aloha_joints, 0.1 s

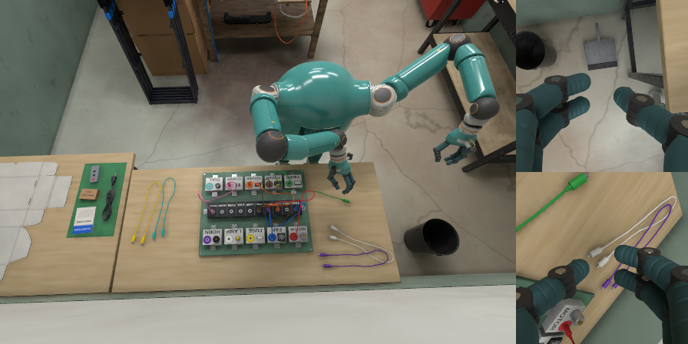R joints 136 33 -95 130 66 -69 89, 378 83 980, 54 25 -80, 53 64 55, 21, tips 0 -20 145, 12 19 147, -12 18 146. L joints 97 146 -71 129 116 -72 88, 295 477 1064, 33 -1 -94, -17 -98 -5, 20, tips 0 19 146, 12 -18 147, -12 -18 147. Torso joints 435. Base. Camera 693 -267 1951, -38 0 -93, 2 100 -1
[1.691, 2.542, -1.235, 2.251, 2.026, -1.253, 1.538, 0.16, 0.000, 0.019, 0.146, 0.012, -0.018, 0.147, -0.012, -0.018, 0.147, 2.380, 0.581, -1.658, 2.261, 1.149, -1.198, 1.555, 0.17, 0.000, -0.020, 0.145, 0.012, 0.019, 0.147, -0.012, 0.018, 0.146, 0.435, 0.000, 0.000, 0.000]

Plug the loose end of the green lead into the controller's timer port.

[1.689, 2.539, -1.235, 2.252, 2.023, -1.251, 1.541, 0.16, 0.000, 0.019, 0.146, 0.012, -0.018, 0.147, -0.012, -0.018, 0.147, 2.207, 0.616, -1.638, 2.308, 0.894, -1.148, 1.838, 0.17, 0.000, -0.019, 0.145, 0.012, 0.018, 0.147, -0.012, 0.017, 0.147, 0.436, 0.000, 0.000, 0.000]
